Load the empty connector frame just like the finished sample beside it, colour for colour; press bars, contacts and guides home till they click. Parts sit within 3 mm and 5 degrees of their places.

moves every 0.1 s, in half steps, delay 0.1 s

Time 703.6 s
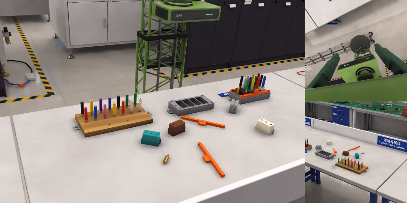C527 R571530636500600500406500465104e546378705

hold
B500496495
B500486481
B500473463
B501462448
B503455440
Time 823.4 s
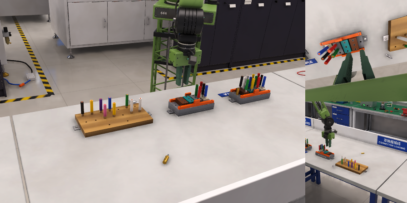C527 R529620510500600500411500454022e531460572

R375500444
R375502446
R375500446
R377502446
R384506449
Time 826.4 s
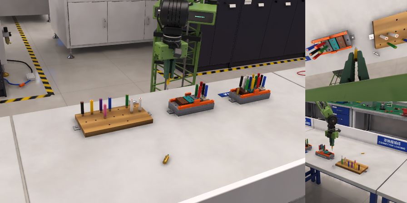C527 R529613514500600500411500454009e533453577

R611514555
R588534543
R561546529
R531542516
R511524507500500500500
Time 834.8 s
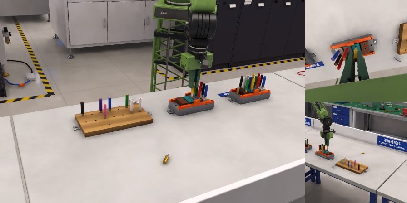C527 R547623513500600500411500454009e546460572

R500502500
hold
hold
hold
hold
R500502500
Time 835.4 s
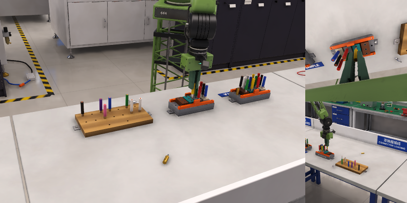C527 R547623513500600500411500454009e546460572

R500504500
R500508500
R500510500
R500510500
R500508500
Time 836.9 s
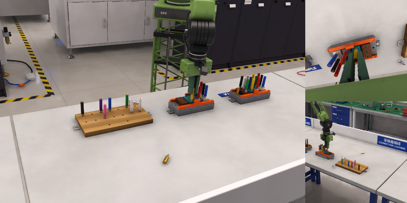C527 R547628513500600500411500454009e546464569

R500506500
R500502500500500500510
R500500500
hold
hold
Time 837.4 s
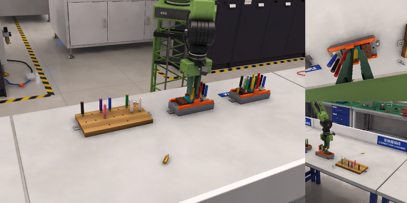C527 R547629513500600500411500454019e546464569

R500496500
R500486500
R498472500
R488460497
R471458494500500500503
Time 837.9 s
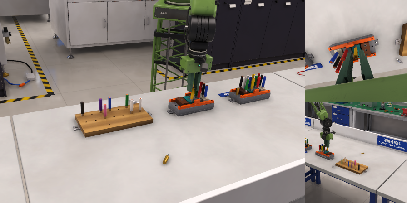C527 R546623513500600499411500454019e545460572

R441474489
R410490481
R388500475
R376500476
R371500474
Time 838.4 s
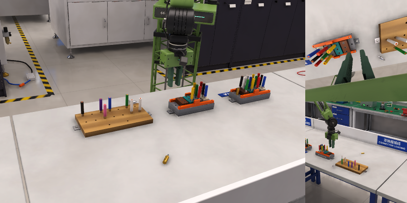C527 R521619507500600500411500454022e528460572

R371502474
R371502472
R371500472
R373502474
R382508477
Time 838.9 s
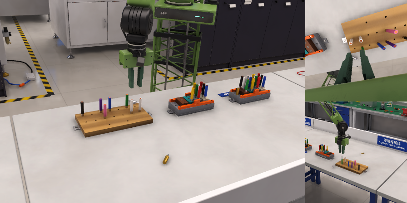C527 R485620500500600500411500454022e504468572

R406524482
R435544487
R465562491
R486566497
R498548498
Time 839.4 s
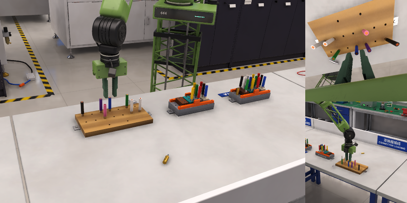C527 R470630496500600500411500454022e494479570

R500526500500500500478
R500508500
R500504500
hold
hold
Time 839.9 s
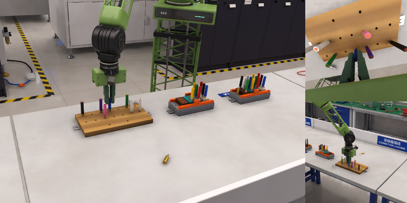C527 R470635496500600500411500454009e493484568

hold
hold
R502486500
R504466502
R514432505
R533410509
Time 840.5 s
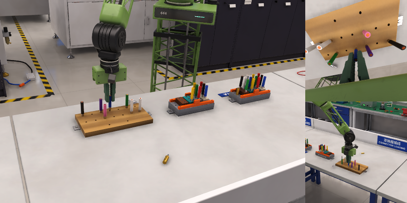C527 R470632496500600500411500454009e494481569

R564420517
R592448525
R615478529
R623492532
R625500532
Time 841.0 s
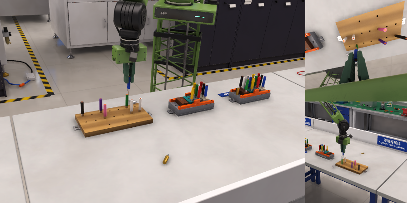C527 R490615502500600499411500454009e508463574

R625500532
R625500534
R625500534
R621504532
R611512529
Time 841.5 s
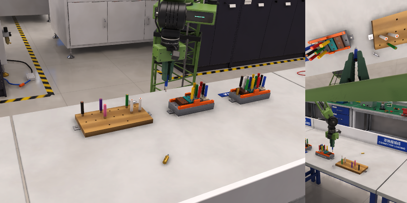C527 R528615512500600499411500454009e535455575

R586526521
R557536515
R529532508
R510522501
R500510500
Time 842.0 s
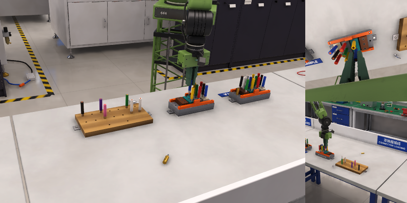C527 R545623517500600500411500454009e544458573

hold
hold
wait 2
R500502502
R500504502
R500506500
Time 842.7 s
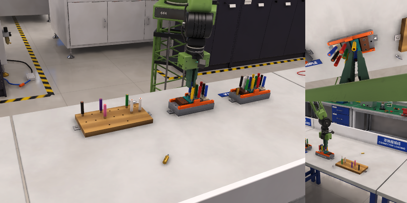C527 R545624517500600500411500454009e544459572

R500508500
R500510500
R500510500
R500510500
R500510500
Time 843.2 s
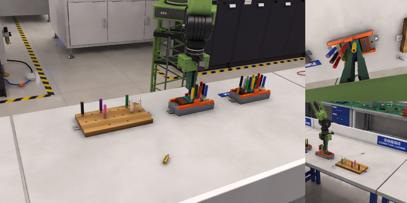C527 R545626517500600500411500454009e544461571

R500512500
R500512500
R500512500
R500516500
R500518500
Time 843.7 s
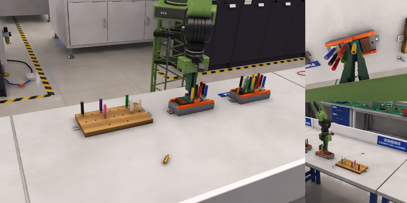C527 R545627517500600500411500454009e544462571

R500516500
hold
hold
R500508500
R500502500500500502510
R500500500
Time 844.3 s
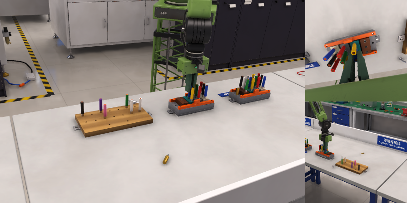C527 R545628517500600500411500454010e544462570

hold
hold
R500496500
R500484500
R498470500
